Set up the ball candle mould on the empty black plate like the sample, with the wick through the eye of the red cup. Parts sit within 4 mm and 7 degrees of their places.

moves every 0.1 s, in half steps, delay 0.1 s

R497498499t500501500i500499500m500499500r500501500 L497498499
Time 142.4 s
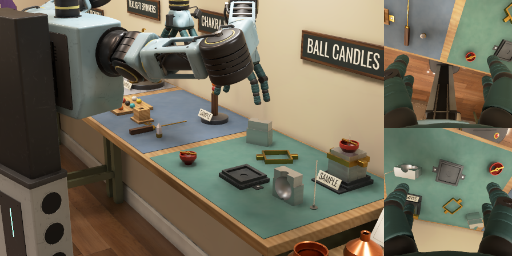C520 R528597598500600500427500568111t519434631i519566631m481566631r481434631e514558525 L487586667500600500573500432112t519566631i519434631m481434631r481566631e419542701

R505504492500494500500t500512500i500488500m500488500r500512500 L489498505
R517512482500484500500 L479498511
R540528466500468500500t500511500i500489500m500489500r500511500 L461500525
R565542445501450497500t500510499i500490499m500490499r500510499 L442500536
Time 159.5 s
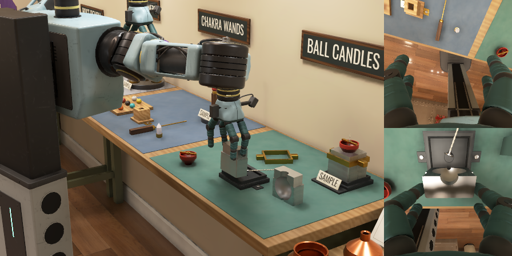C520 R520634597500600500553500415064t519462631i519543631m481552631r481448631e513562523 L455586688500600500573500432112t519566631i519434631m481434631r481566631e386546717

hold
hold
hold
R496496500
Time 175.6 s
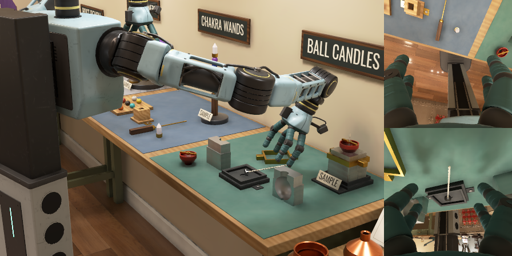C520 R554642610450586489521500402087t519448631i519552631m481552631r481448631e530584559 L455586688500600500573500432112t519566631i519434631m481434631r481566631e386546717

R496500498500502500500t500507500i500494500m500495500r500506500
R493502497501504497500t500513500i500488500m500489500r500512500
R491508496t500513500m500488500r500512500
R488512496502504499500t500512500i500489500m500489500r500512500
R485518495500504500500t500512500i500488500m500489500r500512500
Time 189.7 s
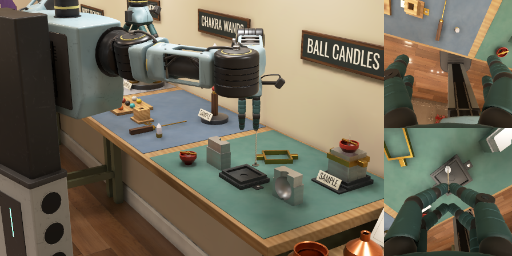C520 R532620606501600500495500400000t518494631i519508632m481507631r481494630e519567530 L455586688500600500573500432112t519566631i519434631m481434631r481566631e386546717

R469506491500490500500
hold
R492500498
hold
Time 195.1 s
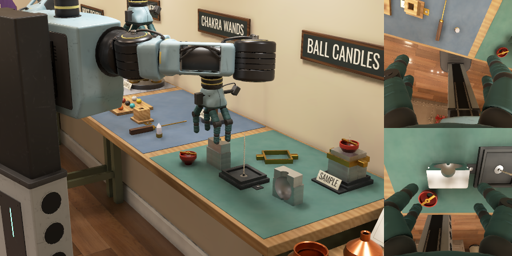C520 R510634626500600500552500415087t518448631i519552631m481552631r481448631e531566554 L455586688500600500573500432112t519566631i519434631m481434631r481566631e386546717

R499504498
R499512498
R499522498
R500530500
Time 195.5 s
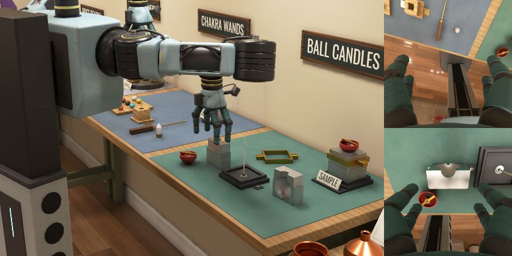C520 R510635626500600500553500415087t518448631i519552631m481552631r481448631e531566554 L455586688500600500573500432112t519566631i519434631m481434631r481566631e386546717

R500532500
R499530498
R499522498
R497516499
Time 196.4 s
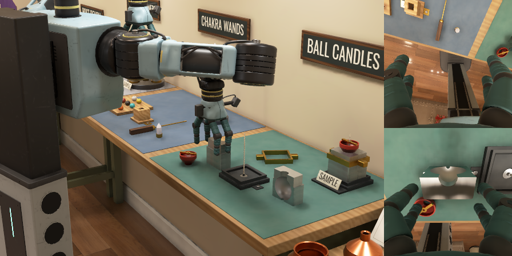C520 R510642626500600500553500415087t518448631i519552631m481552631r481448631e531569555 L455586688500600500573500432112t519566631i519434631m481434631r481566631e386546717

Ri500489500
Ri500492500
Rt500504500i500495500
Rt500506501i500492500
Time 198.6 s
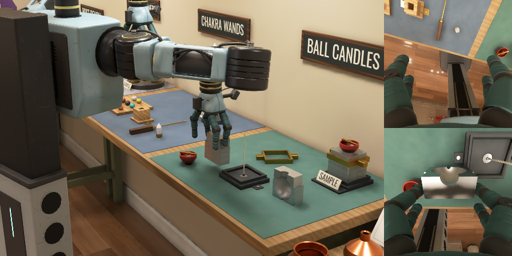C520 R510634613500600500553500415065t518461631i519543631m481552631r481448631e524568538 L455586688500600500573500432112t519566631i519434631m481434631r481566631e386546717

R532498438
R530498443
R531496448
R527496457
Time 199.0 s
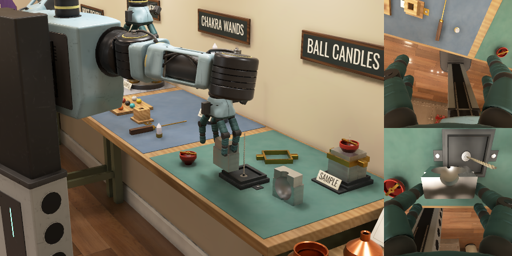C520 R516634602500600500553500415065t518461631i519543631m481552631r481448631e516569526 L455586688500600500573500432112t519566631i519434631m481434631r481566631e386546717

R523496465e468508468
R516496476e478510481
R509496485
hold
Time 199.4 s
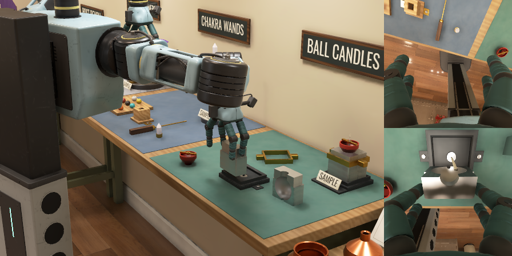C520 R519634597500600500553500415065t518461631i519543631m481552631r481448631e512570522 L455586688500600500573500432112t519566631i519434631m481434631r481566631e386546717

R501498497
hold
hold
hold
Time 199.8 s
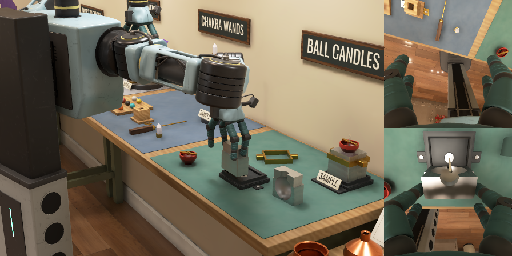C520 R520634597500600500553500415065t518461631i519543631m481552631r481448631e511570521 L455586688500600500573500432112t519566631i519434631m481434631r481566631e386546717

R501498502
R508502505
R511506507
R511508507
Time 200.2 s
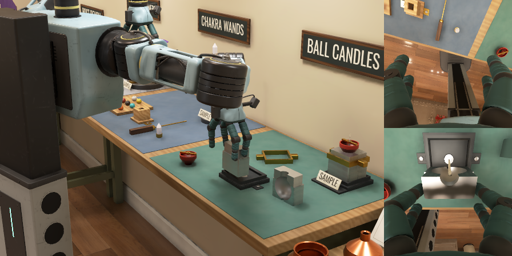C520 R521635598500600499553500415065t518461631i519543631m481552631r481448631e512570522 L455586688500600500573500432112t519566631i519434631m481434631r481566631e386546717

R506508506
R502510503501502497500
R498512501
R497512499
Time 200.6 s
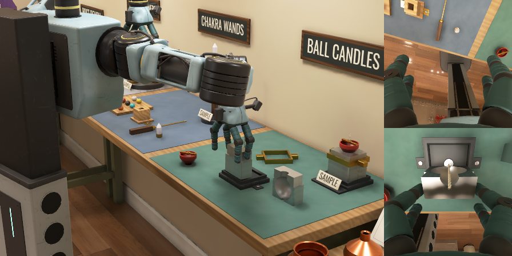C520 R522637599500600499553500415065t518461631i519543631m481552631r481448631e513570523 L455586688500600500573500432112t519566631i519434631m481434631r481566631e386546717

R497510499
R497512499
R497512499
hold
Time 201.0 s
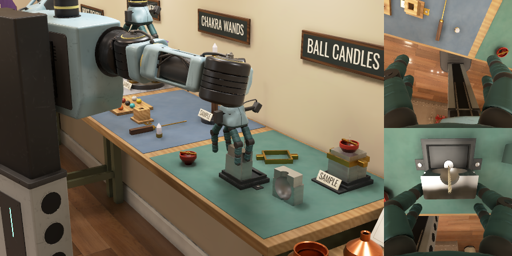C520 R523638599501600500552499415064t518462631i519543631m481552631r481448631e514570524 L455586688500600500573500432112t519566631i519434631m481434631r481566631e386546717

hold
hold
R495498496
R495492496
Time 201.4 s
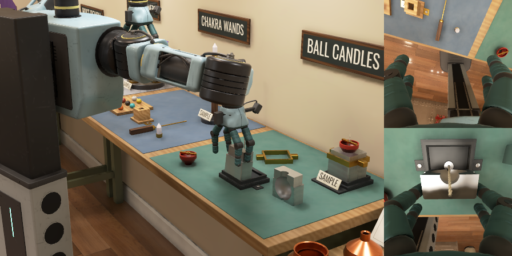C520 R523639599501600500552499415064t518462631i519543631m481552631r481448631e514570524 L455586688500600500573500432112t519566631i519434631m481434631r481566631e386546717

R496484498
R497476499
R497474499
R497478499
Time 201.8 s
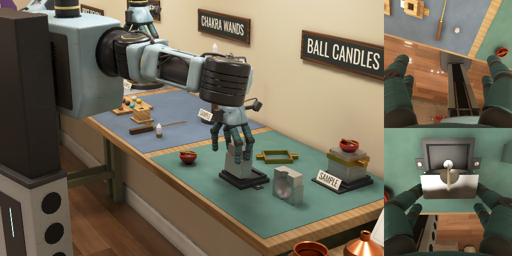C520 R523636599501600500553500415065t518462631i519543631m481552631r481448631e513570523 L455586688500600500573500432112t519566631i519434631m481434631r481566631e386546717

R497486499
hold
hold
hold
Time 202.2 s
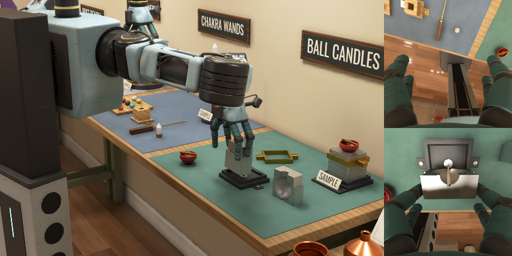C520 R523634598501600500553499415065t518462631i519543631m481552631r481448631e513570523 L455586688500600500573500432112t519566631i519434631m481434631r481566631e386546717

R497502499505500492500
R497508499509500485500
R498512501512500478500
R498508501510498482500
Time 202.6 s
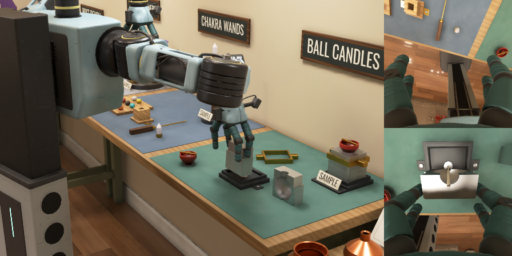C520 R523636599505600503552499415065t518462631i519543631m481552631r481448631e512570522 L455586688500600500573500432112t519566631i519434631m481434631r481566631e386546717

hold
R499498498502500496500
hold
R497496499
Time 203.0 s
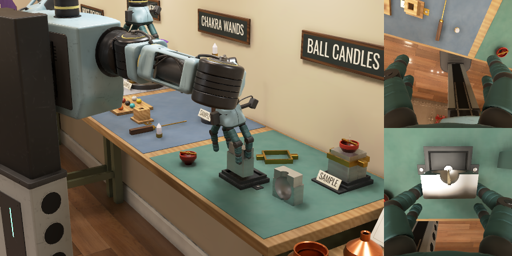C520 R523637599511599506553499415065t518462631i519543631m481552631r481448631e510570520 L455586688500600500573500432112t519566631i519434631m481434631r481566631e386546717

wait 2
R496498500
R494500502498500501500
R494502502
R494504502
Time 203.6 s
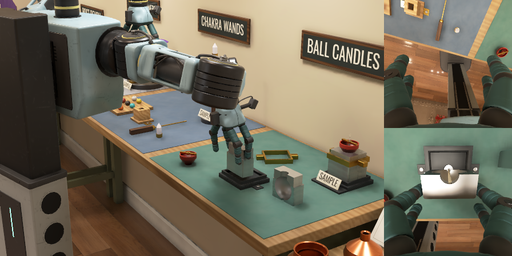C520 R523637599511599505553499415065t518462631i519543631m481552631r481448631e510570521 L455586688500600500573500432112t519566631i519434631m481434631r481566631e386546717

hold
hold
hold
R497498499
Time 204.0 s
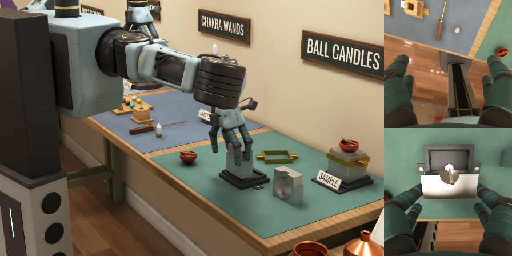C520 R523638599511599505553499415065t518462631i519543631m481552631r481448631e511570521 L455586688500600500573500432112t519566631i519434631m481434631r481566631e386546717

R497500499
R497502499
R497504499
R497504499
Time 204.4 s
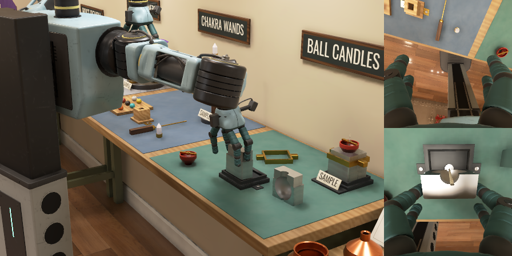C520 R523639599511599505553499415065t518462631i519543631m481552631r481448631e511570521 L455586688500600500573500432112t519566631i519434631m481434631r481566631e386546717

R497506499
R497504499
R497504499
R497502499
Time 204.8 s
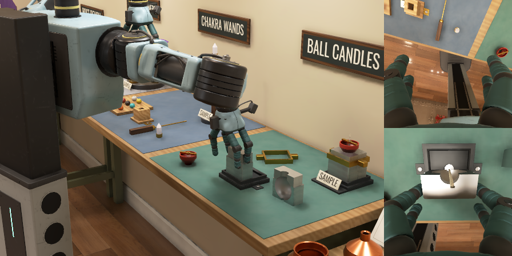C520 R523640599511599505553499415065t518462631i519543631m481552631r481448631e511570521 L455586688500600500573500432112t519566631i519434631m481434631r481566631e386546717

R497502499
hold
hold
hold
hold
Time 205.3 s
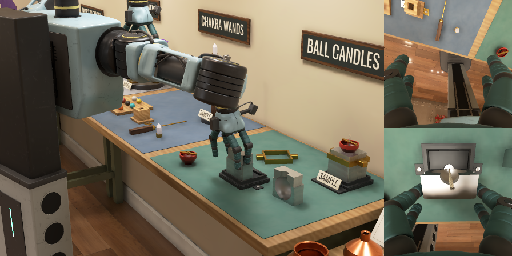C520 R523641599511599505553499415065t518462631i519543631m481552631r481448631e511570521 L455586688500600500573500432112t519566631i519434631m481434631r481566631e386546717

Rt500483500i500510500
Rt500476498i500513499
Rt500472495i500516497
R497500499t500490498i500510498
Rt500505501i500501500
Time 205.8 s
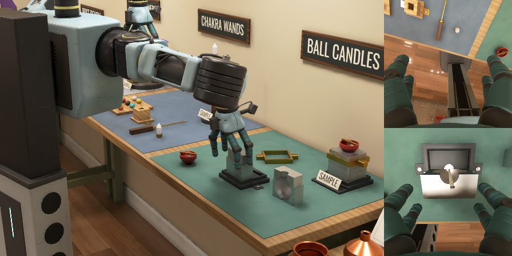C520 R523641599511599505553499415103t518436628i519556630m481552631r481448631e511570521 L455586688500600500573500432112t519566631i519434631m481434631r481566631e386546717

Rt500511503i500496501
Rt500509502
hold
Ri500498501
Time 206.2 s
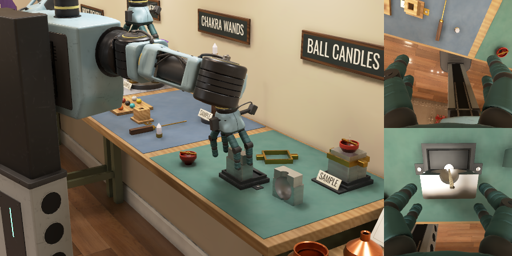C520 R523641599511599505553499415090t518447631i519553630m481552631r481448631e511570521 L455586688500600500573500432112t519566631i519434631m481434631r481566631e386546717

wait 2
R497490499
R498478501
R510462508
R527450516499500503500
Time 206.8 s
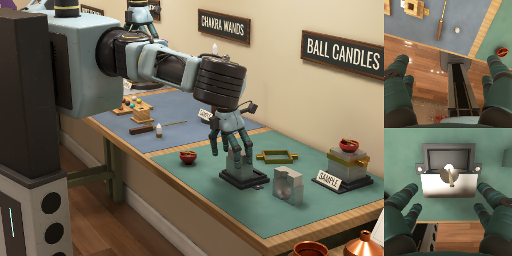C520 R523639599511599505553499415087t518448631i519552631m481552631r481448631e511570521 L455586688500600500573500432112t519566631i519434631m481434631r481566631e386546717

R556450529498498504500
R583458538498498504500
R611474537496496505500
R624486524496496505500
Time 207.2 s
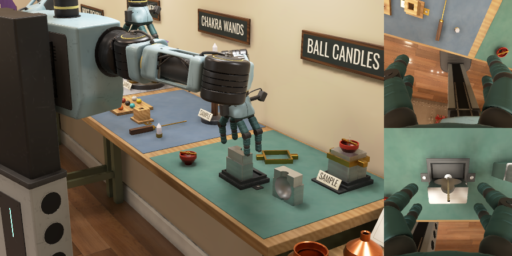C520 R533631604508600504553499415087t518448631i519552631m481552631r481448631e517568527 L455586688500600500573500432112t519566631i519434631m481434631r481566631e386546717

R625496488497496507500
R615498449498496504500
R589502409498496504500
R561504383498496504500
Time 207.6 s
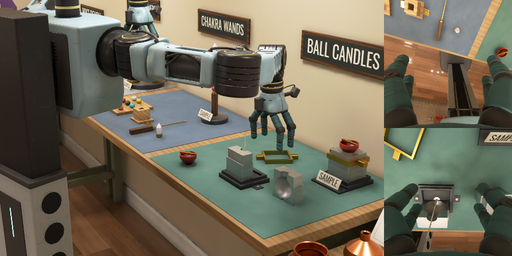C520 R552630604504600503555500417087t518448631i519552631m481552631r481448631e520568531 L455586688500600500573500432112t519566631i519434631m481434631r481566631e386546717

R534512377496496505500e453514447 Le502498499
R515516389
R504516420497498502500
R499514449
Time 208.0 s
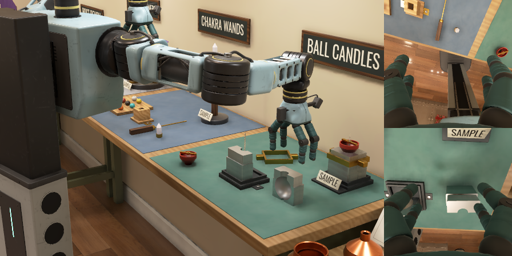C520 R561632584501600502557501418087t518448631i519552631m481552631r481448631e513570523 L455586688500600500573500432112t519566631i519434631m481434631r481566631e385545717

R497508476
R496502490
hold
R497498499
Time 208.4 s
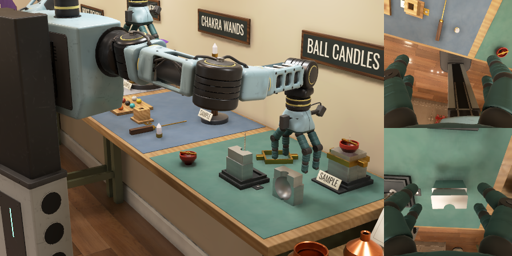C520 R561634577500600501558500418087t518448631i519552631m481552631r481448631e509571520 L455586688500600500573500432112t519566631i519434631m481434631r481566631e385545717

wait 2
R497504499
R499510498
R499522498497498499500
R499528498
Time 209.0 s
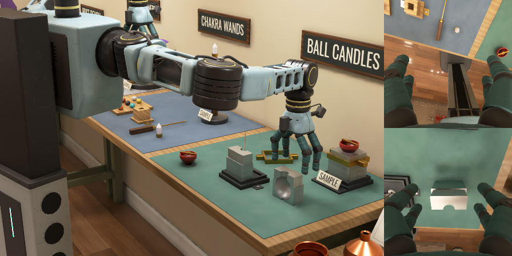C520 R561635577500600500558500418087t518448631i519552631m481552631r481448631e509570520 L455586688500600500573500432112t519566631i519434631m481434631r481566631e386545717

R497532499
R497528499
R497522499
R497514499
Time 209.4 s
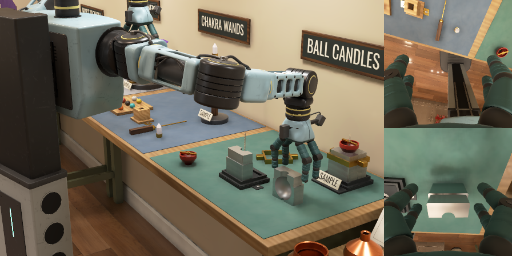C520 R561640577500600499558499419087t518448631i519552631m481552631r481448631e511570521 L455586688500600500573500432112t519566631i519434631m481434631r481566631e386545717

R497508499
hold
hold
hold
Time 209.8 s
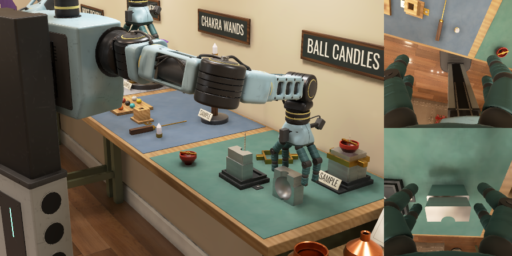C520 R561642577500600499558499419087t518448631i519552631m481552631r481448631e511570521 L455586688500600500573500432112t519566631i519434631m481434631r481566631e385545717

Rm500493500r500508500
Rm500488501r500512501
Rm500488500
Rr500509500
hold
